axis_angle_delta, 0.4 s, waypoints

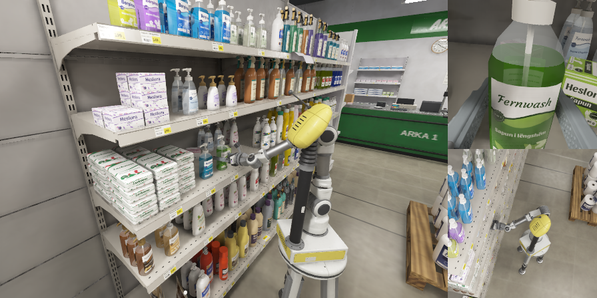R 291 474 1094, 72 68 -17, 69 -73 0, 67. Camera -799 538 1553, 93 -8 -36, -8 -100 0

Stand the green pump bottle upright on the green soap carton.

position: 0.0 0.0 2.4; rotation: -0.10 0.98 0.16 0.5; gripper: 5.7
